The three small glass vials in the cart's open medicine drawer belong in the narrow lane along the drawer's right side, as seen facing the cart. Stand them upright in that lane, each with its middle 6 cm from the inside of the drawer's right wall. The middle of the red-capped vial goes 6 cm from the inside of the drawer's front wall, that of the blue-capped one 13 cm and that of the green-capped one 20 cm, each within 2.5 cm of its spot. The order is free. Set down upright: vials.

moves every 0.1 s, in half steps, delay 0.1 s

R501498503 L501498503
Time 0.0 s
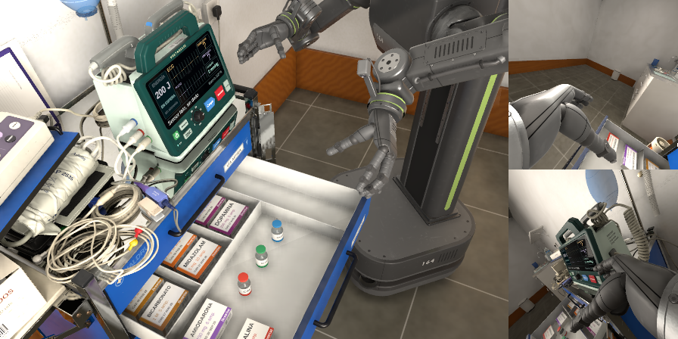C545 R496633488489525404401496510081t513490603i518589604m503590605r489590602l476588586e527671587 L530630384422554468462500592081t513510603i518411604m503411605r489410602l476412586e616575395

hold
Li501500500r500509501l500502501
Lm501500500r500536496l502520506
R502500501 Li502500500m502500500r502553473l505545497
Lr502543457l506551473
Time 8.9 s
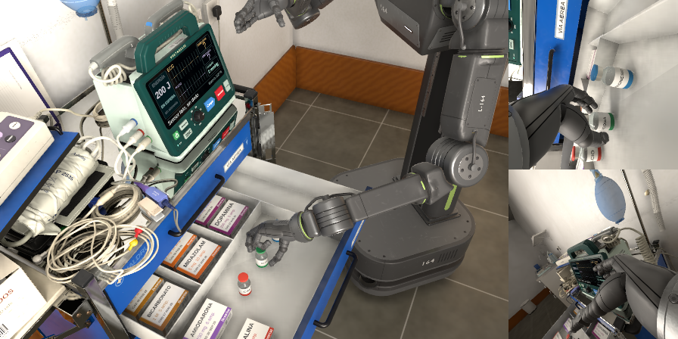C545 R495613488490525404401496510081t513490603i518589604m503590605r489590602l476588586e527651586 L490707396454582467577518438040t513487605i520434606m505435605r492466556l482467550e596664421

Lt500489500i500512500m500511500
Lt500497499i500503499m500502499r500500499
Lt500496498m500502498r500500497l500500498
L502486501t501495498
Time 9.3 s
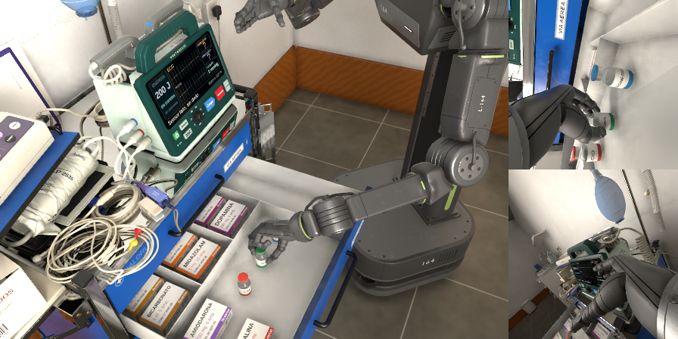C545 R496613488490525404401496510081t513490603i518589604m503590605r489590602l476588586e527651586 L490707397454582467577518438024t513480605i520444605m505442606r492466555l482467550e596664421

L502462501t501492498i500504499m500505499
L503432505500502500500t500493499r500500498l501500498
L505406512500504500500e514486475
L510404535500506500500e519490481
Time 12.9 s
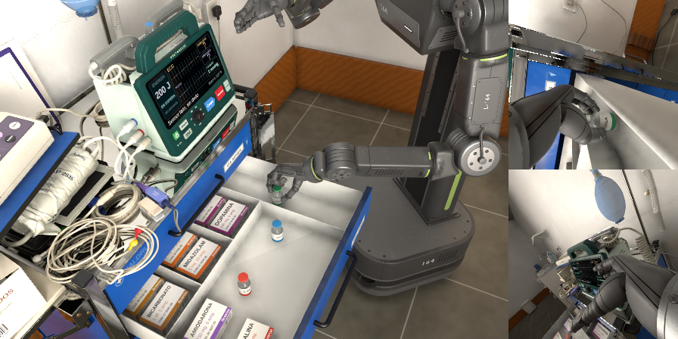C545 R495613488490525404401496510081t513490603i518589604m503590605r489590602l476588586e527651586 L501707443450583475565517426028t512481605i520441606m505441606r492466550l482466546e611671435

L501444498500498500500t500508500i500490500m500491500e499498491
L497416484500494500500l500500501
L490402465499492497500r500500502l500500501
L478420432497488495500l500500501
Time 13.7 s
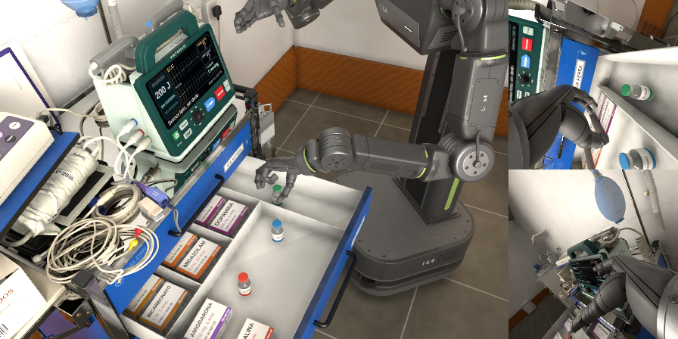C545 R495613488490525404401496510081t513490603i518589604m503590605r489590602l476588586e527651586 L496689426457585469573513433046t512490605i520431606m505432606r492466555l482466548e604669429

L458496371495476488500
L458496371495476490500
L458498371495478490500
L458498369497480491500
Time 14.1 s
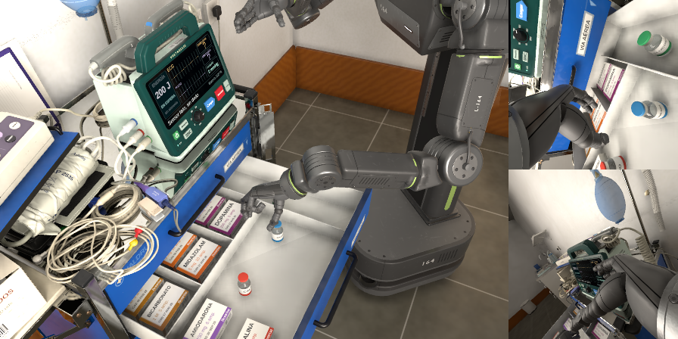C545 R495613488489525404401496510081t513490603i518589604m503590605r489590602l476588586e527651586 L489689404467587463582506443046t512490605i520431606m505432606r492466555l482467550e593665422

L459502373496482492500
L464508392496486492500
L473514415497490495500
L483512448
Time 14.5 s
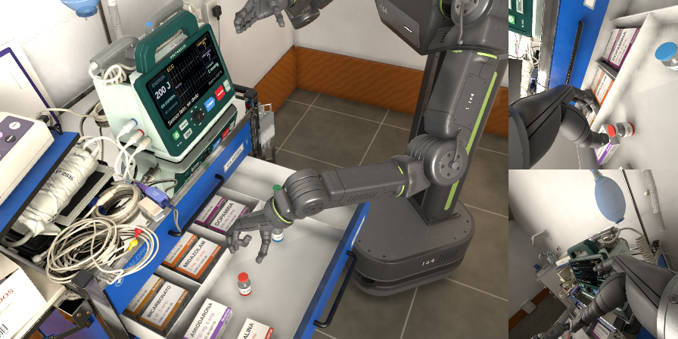C545 R495613488489525404401496510081t513490603i518589604m503590605r489590602l476588586e527651586 L482690384475588459587501451046t512490605i520431606m505432606r492466555l482467550e582658416

L493506475498496499500
hold
hold
hold
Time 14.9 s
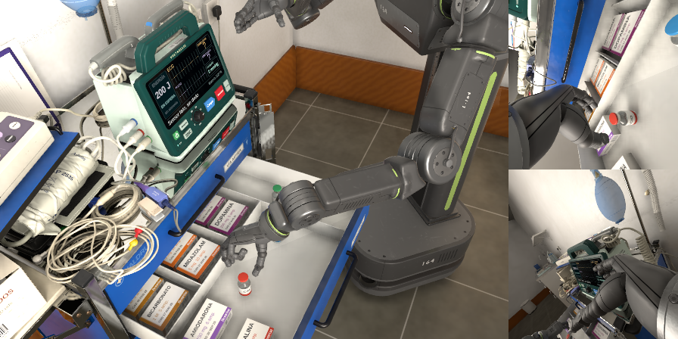C545 R496613488490525404401496510081t513490603i518589604m503590605r489590602l476588586e527651586 L481691379477588458588500453046t512490605i520431606m505432606r492466555l482467550e578655415

L497522501
L495546503
L495570503498502499500
L499578502
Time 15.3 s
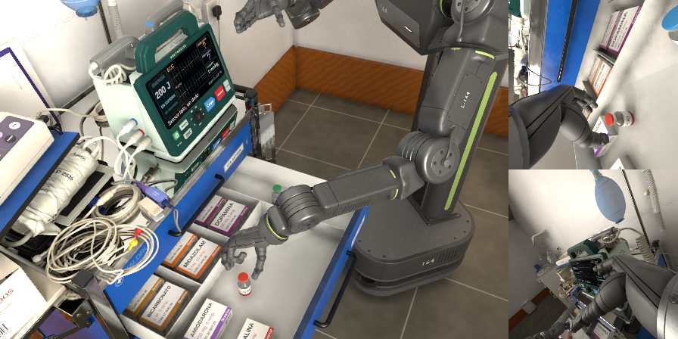C545 R496613488490525404401496510081t513490603i518589604m503590605r489590602l476588586e527651586 L480695379477588458588500453046t512490605i520431606m505432606r492466555l482467550e577655415

L502570501
L501552503
L502528501
hold
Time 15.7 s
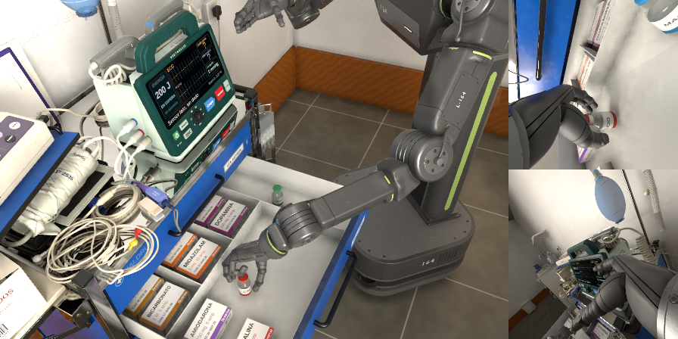C545 R495613488490525404401496510081t513490603i518589604m503590605r489590602l476588586e527651586 L480707379477587457588500452046t512490605i520431606m505432606r492466555l482467550e575655417

hold
hold
L501498503
hold
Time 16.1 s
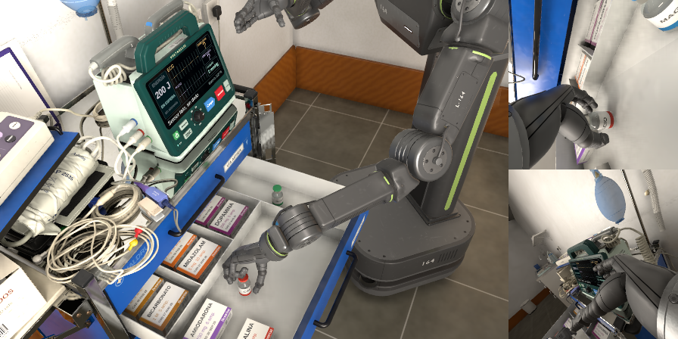C545 R496613488490525404401496510081t513490603i518589604m503590605r489590602l476588586e527651586 L480708379477587457588500452046t512490605i520431606m505432606r492466555l482467550e574655418

Lt500494500i500506500m500507500
Lt500489500i500511500m500512500
Lt500488500i500512500m500513500
Lt500489500i500509500m500507499
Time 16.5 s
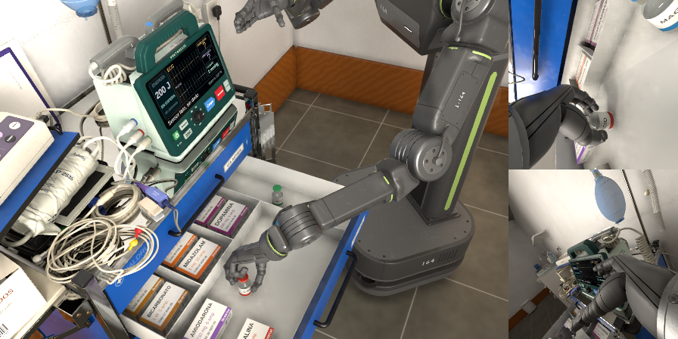C545 R495613488490525404401496510081t513490603i518589604m503590605r489590602l476588586e527651586 L480708379477587457588500452031t512483605i520439606m505440606r492466555l482467550e574655418

Lt500496500i500507500m500506499
Lt501498499i499503499m500503499
Lt501495498i499504498m500504498r500500498l500500498
Lt501493498i499502499m500503499
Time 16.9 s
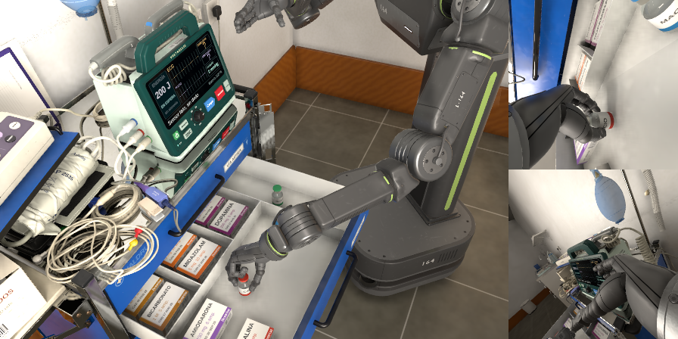C545 R495613488490525404401496510081t513490603i518589604m503590605r489590602l476588586e527651586 L480708379477587457588500452024t512481605i520444606m506445606r492466555l482467550e574655418

L502484501t501491498i500504499m500504499r500500497l500500498
L502456501l500500498
L510428508499502502500
L527406521499506502500t501493499r500500498l500500498
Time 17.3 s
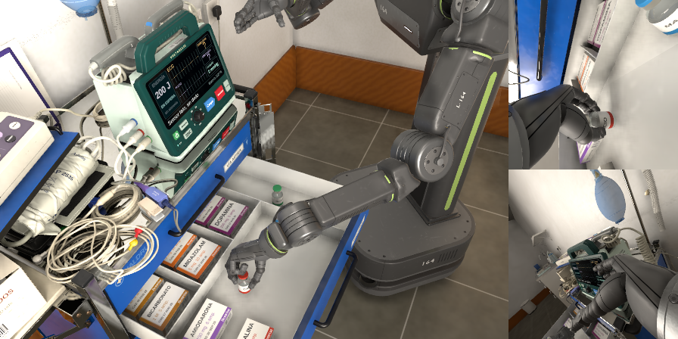C545 R495613488490525404401496510081t513490603i518589604m503590605r489590602l476588586e527651586 L480704379477587457588500452023t512480604i520444605m506445606r492466552l482467547e575655417

L553414544500510500500
L577440567500514500500
L597470584500518500500r500499499l500499499
L604490593500522500500
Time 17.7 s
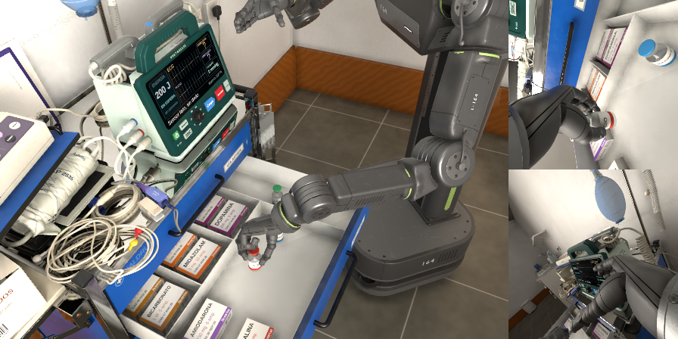C545 R496613488490525404401496510081t513490603i518589604m503590605r489590602l476588586e527651586 L486692385474587458585500448023t513480605i521444605m506446606r492466551l482467545e585658415

L610496597503522499500
L609500598503524499500
L609500598503524499500
L609502598501524498500e613498514
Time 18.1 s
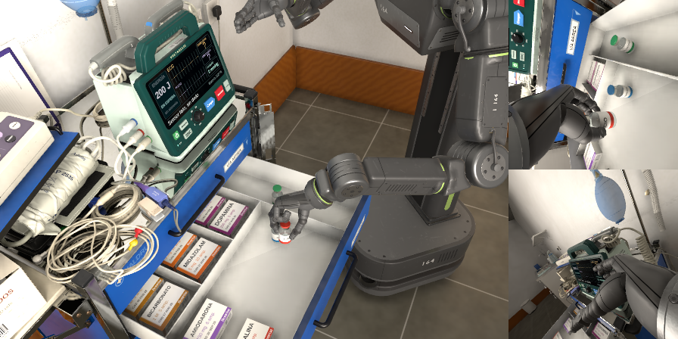C545 R496613488490525404401496510081t513490603i518589604m503590605r489590602l476588586e527651586 L506691402469587462578500437023t513480605i521444605m506446606r492465550l482466545e605663417

L610502597500522500500e612492517
L608504596500520500500e610486523
L597512588503516499500
L582522573503512499500
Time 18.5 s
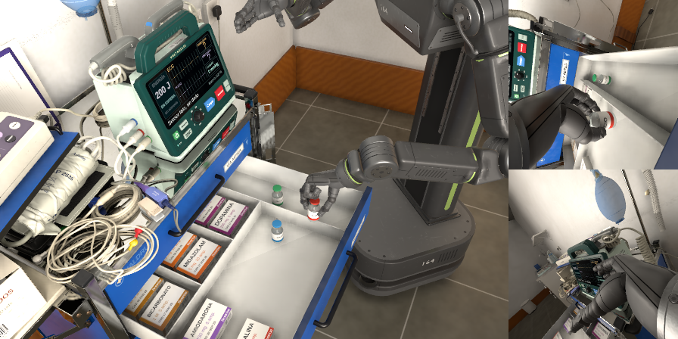C545 R496613488490525404401496510081t513490603i518589604m503590605r489590602l476588586e527651586 L521691416465587465570500429023t513480605i521444605m506446606r492465550l482466545e624662420

L557524552503508499500
L532518529
hold
L505502504500502500500
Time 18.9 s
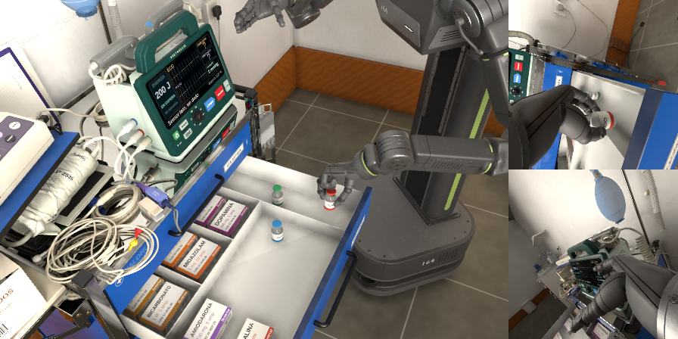C545 R496613488490525404401496510081t513490603i518589604m503590605r489590602l476588586e527651586 L531695426463587468566501425023t513480605i521444605m506446606r492465550l482466545e635661425

hold
L502500501
hold
L502504501
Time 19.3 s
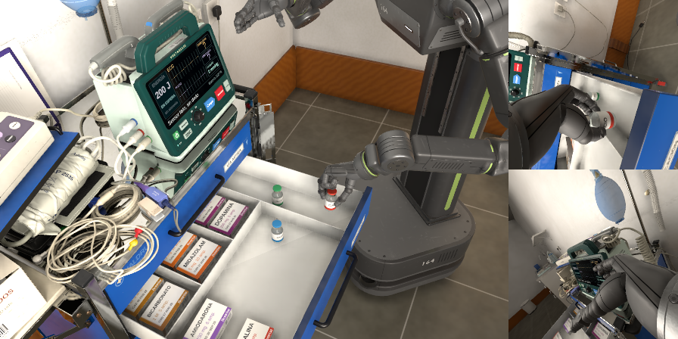C545 R495613488490525404401496510081t513490603i518589604m503590605r489590602l476588586e527651586 L532695426463587468566501425023t513480605i521444605m506446606r492465550l482466545e635661425

L502524501
L500546500
L500558500498500499500
L500556500
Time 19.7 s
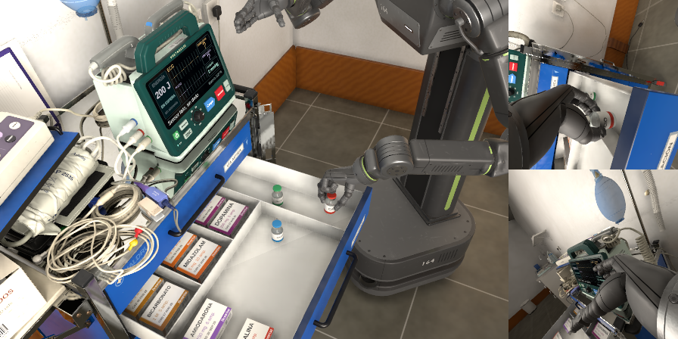C545 R496613488490525404401496510081t513490603i518589604m503590605r489590602l476588586e527651586 L532700426463587468566500425023t513480605i521444605m506446606r492465550l482466545e635661426

L502546501
L502532501e497502501
L502518501
hold
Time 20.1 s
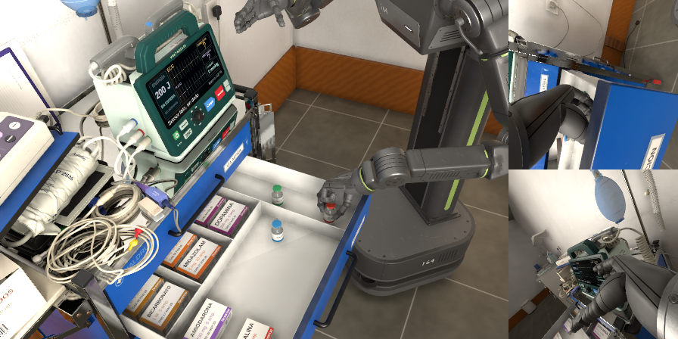C545 R495613488490525404401496510081t513490603i518589604m503590605r489590602l476588586e527651586 L532707426463587468566500425023t513480605i521444605m506446606r492465550l482466545e635662428

hold
Lt500492498
hold
hold
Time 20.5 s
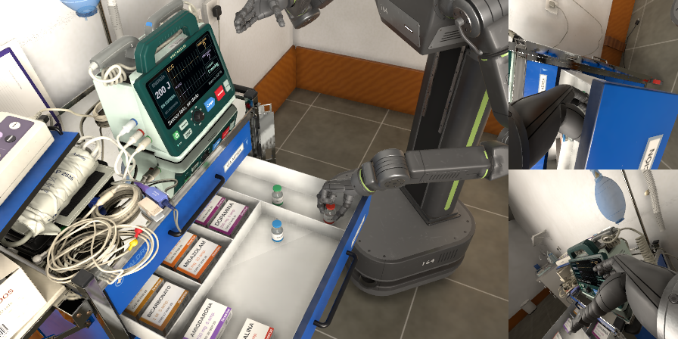C545 R495613488490525404401496510081t513490603i518589604m503590605r489590602l476588586e527651586 L532708426463587468566500425023t513480604i521444605m506446606r492465550l482466545e635662427

Lt500496500i500502500m500502500
L502496501t501500500i500501500m500501500
Lt500501500i500499500m500499500
L502496501t500501500i500498500m500498500
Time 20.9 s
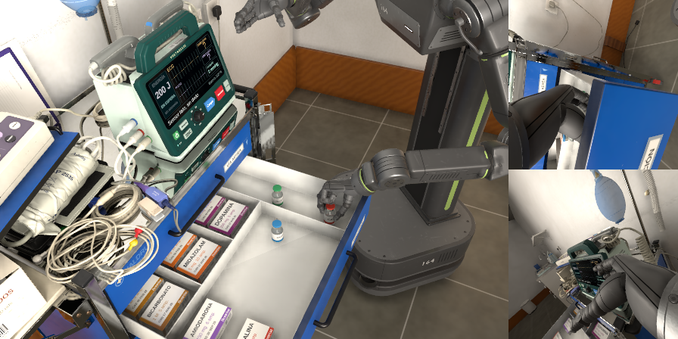C545 R496613488490525404401496510081t513490603i518589604m503590605r489590602l476588586e527651586 L532708426463587468566500425024t513481605i521444606m506445606r492465550l482466545e635662427

L502496501t500502500i500497500m500497500
L502490501t500503500i500497500m500497500
L500468500t500508500i500492500m500490500r500500502l500500501
L498442499t500508500i499490500m500489500l500500502
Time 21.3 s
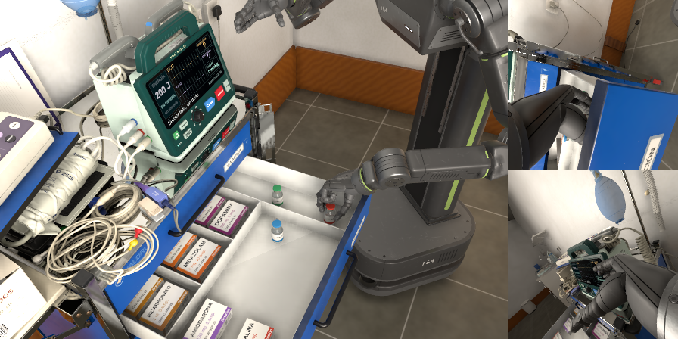C545 R495613488490525404401496510081t513490603i518589604m503590605r489590602l476588586e527651586 L532707426463587468566500425030t513484605i521440606m506441606r492465550l482466545e635662427

L483414494t500505500m500492499l500501504
L463402486500498500500r500500502e457498463
L429420473
L401452462l501501502
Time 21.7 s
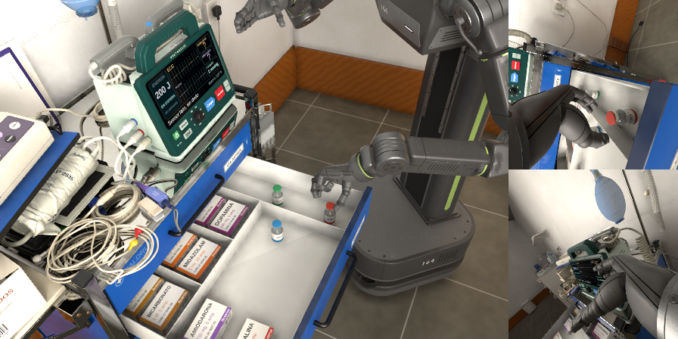C545 R496613488490525404401496510081t513490603i518589604m503590605r489590602l476588586e527651586 L529695425463587468566500425046t512490605i520431606m506432605r492465552l482467548e632662424

L380480455502500501500r500500502l500500501
L374494453502500501500l500500501
L389502460m499500500
L411508469r500501501
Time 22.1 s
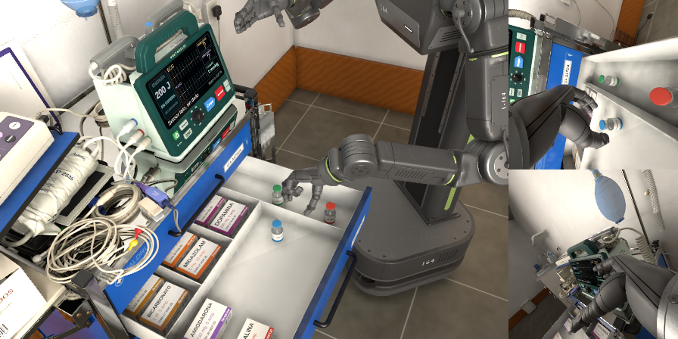C545 R495613488489525404401496510081t513490603i518589604m503590605r489590602l476588586e527651586 L509690417464588468566500425046t512490605i520431606m506432605r492465555l482467550e614663419

L445508480
L473504491
hold
hold
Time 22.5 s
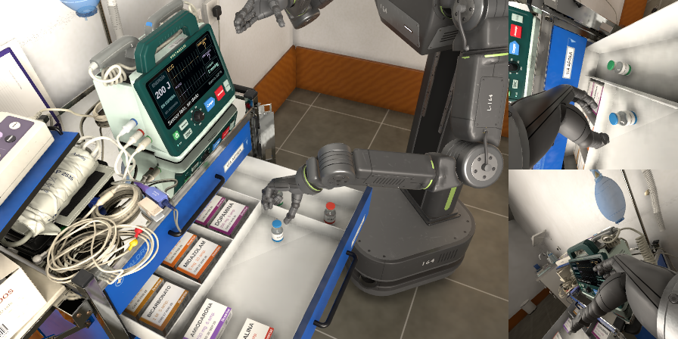C545 R495613488489525404401496510081t513490603i518589604m503590605r489590602l476588586e527651586 L500691414464588468566500425046t512490605i520431606m505432605r492466555l482467550e602663418

hold
hold
hold
hold
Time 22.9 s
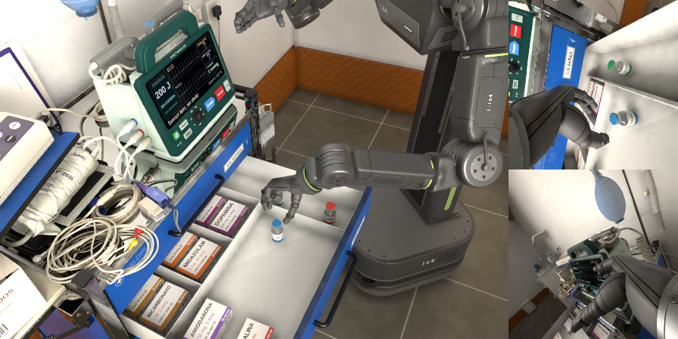C545 R495613488490525404401496510081t513490603i518589604m503590605r489590602l476588586e527651586 L500691414464588468566500425046t512490605i520431606m505432605r492466555l482467550e602663418

L502500501
hold
hold
L500522500
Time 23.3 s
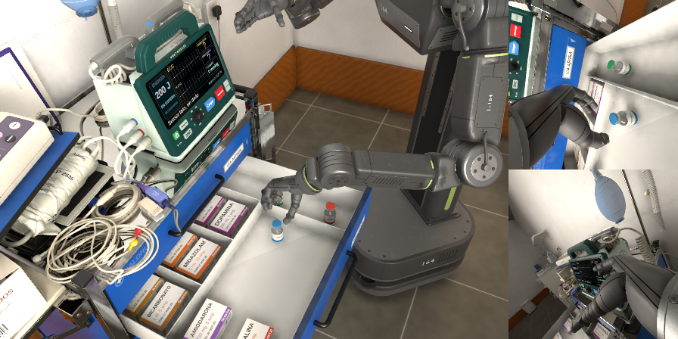C545 R495613488490525404401496510081t513490603i518589604m503590605r489590602l476588586e527651586 L500691414464588468566500425046t512490605i520431606m505432605r492466555l482467550e602663418

L499546502
L499570502
L501578503
L501568503
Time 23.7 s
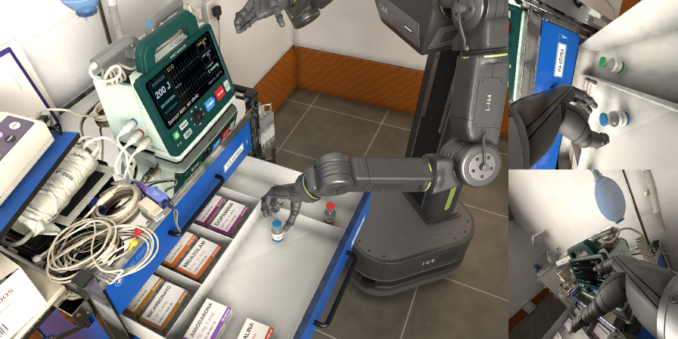C545 R495613488490525404401496510081t513490603i518589604m503590605r489590602l476588586e527651586 L500699414464588468566500425046t512490605i520431606m505432605r492466555l482467550e602664420

L504552501
hold
L502514501
hold
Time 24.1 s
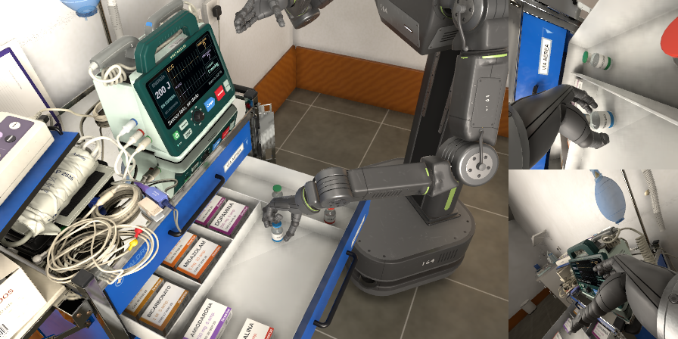C545 R495613488490525404401496510081t513490603i518589604m503590605r489590602l476588586e527651586 L500707414464588468566500425046t512490605i520431606m505432605r492466555l482467550e602666422

hold
L502498501
hold
Lt500494500i500505500m500505500
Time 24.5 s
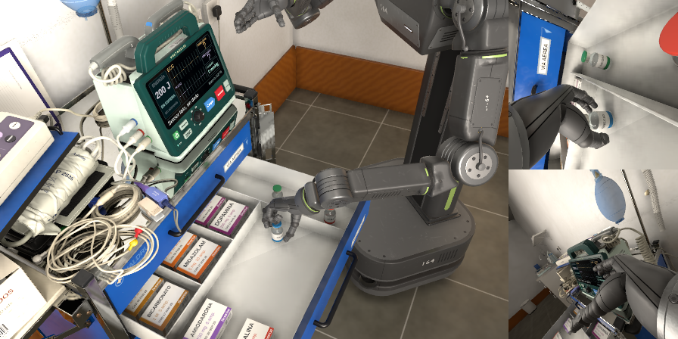C545 R495613488490525404401496510081t513490603i518589604m503590605r489590602l476588586e527651586 L500708414464588468566500425046t512490605i520431606m505432605r492466555l482467550e602666422

Lt500489500i500511500m500511500
Lt500489500i500512500m500512500
Lt500489500i500512500m500511500
Lt500496499i500503499m500502499
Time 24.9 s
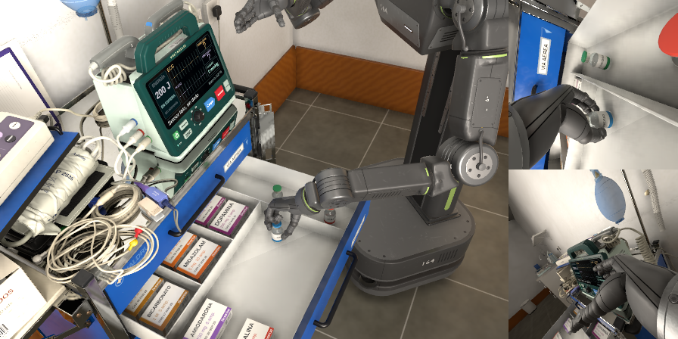C545 R495613488490525404401496510081t513490603i518589604m503590605r489590602l476588586e527651586 L500708414464588468566500425025t513480605i520442606m505443605r492466555l482467550e602666422

Lt501494498i500503499m500501499r500500498l501500498
L502488501t501491498i499504499m500503499
L499466502i499506499m500505499r500500497
L504438506t500493499l500500498
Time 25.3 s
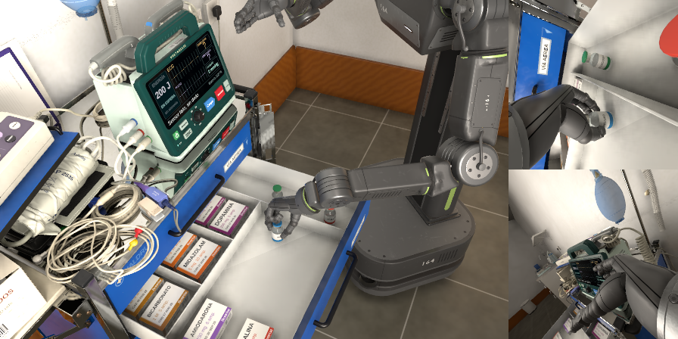C545 R495613488490525404401496510081t513490603i518589604m503590605r489590602l476588586e527651586 L500707414464588468566500425023t513478604i520443606m505444605r492466554l483467548e602666422

L510414514
L528414530500502500500m500503499r500500498l500500498
L548434553
L564462573e559506513
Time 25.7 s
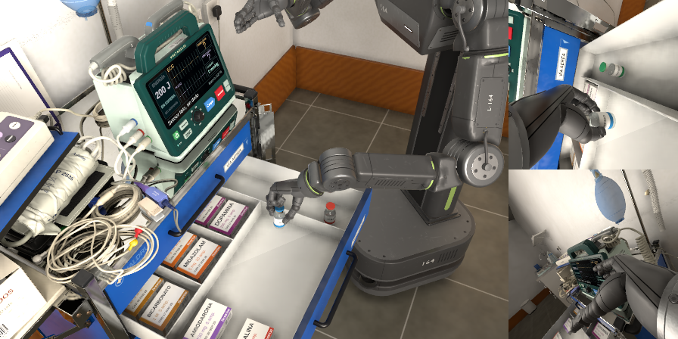C545 R495613488490525404401496510081t513490603i518589604m503590605r489590602l476588586e527651586 L502694417464588468566500425023t512479605i520444606m505444605r492466551l482467546e604665420

L575488585t501492498r499499499l500499499e572510525
L570506582
L558518567500500500500
L540520545
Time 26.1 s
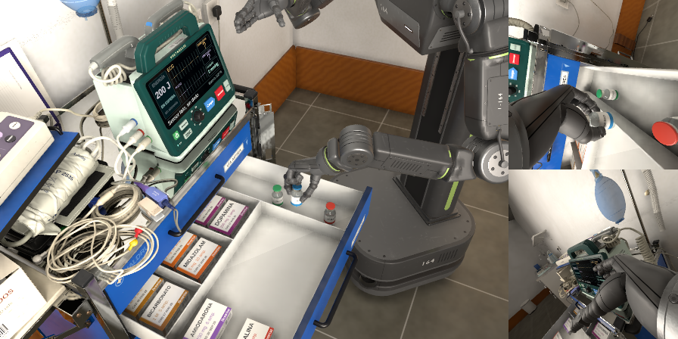C545 R496613488490525404401496510081t513490603i518589604m503590605r489590602l476588586e527651586 L513692430463587468566500425023t512479605i520444606m505444605r491466550l482466545e614666423

L522514524
hold
hold
hold
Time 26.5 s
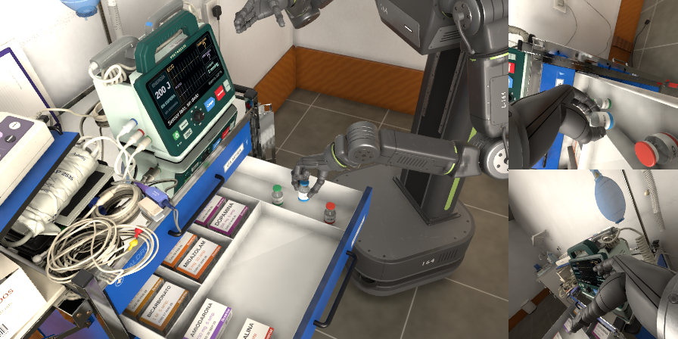C545 R495613488490525404401496510081t513490603i518589604m503590605r489590602l476588586e527651586 L517695434464587468566500425023t513479605i520444606m505444605r491466550l482466545e619667427

L502524501
L502548501
L502564501
L502562501
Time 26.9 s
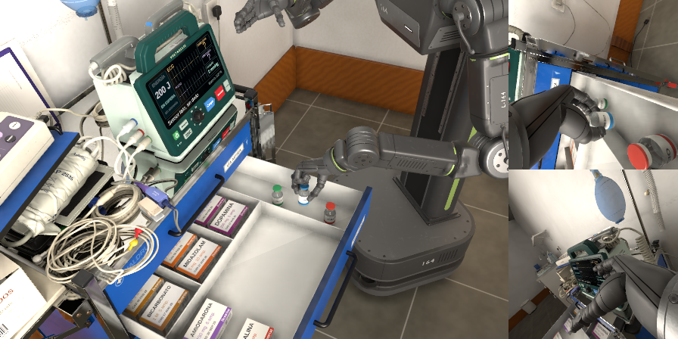C545 R496613488490525404401496510081t513490603i518589604m503590605r489590602l476588586e527651586 L517699434464588468566500425023t512479605i520444606m505444605r491466550l482466545e620667428

L502550501
L502534501
L502518501
hold
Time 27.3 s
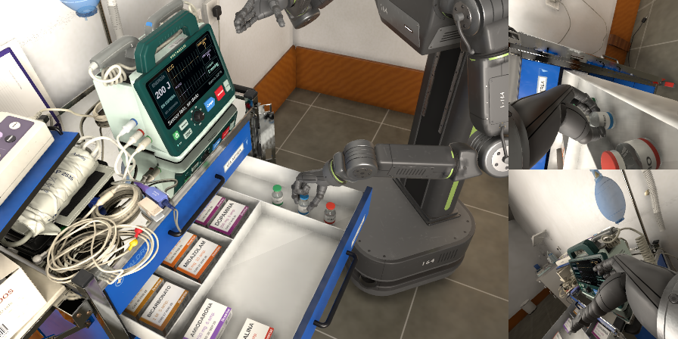C545 R495613488490525404401496510081t513490603i518589604m503590605r489590602l476588586e527651586 L517707434464588468566500425023t513479605i520444606m505444605r491466550l482466545e620668430

hold
hold
Lt500496499i500502499m500502499
L500498500t501500500i500500501m500501500
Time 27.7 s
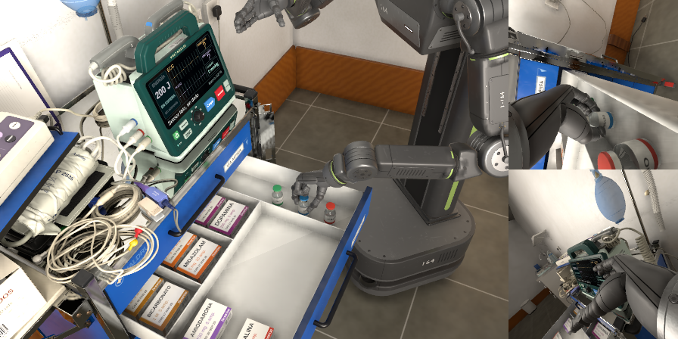C545 R496613488490525404401496510081t513490603i518589604m503590605r489590602l476588586e527651586 L517708434463587468566500425023t512479605i520444606m505444605r491466550l482466545e620668430

Lt500501500i500499500m500499500
L500496500t500501500i500498500m500498500
L502496501t500502500i500498499m500497500
L502490501t500503500i500497500m500497500e501496492
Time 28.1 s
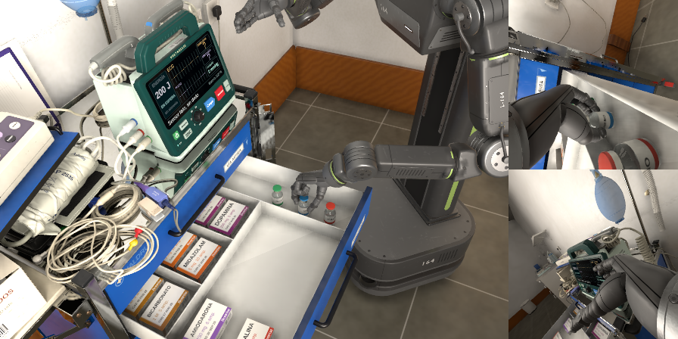C545 R495613488490525404401496510081t513490603i518589604m503590605r489590602l476588586e527651586 L517708434464588468566500425026t513481605i520442606m505443605r491465550l482466545e620668430

L502474501t500508500i500491500m500492500r500500502l500500501
L502452501t500508500i500490500m500490500r500500503l500501502
L502422501l500501503
L502400494
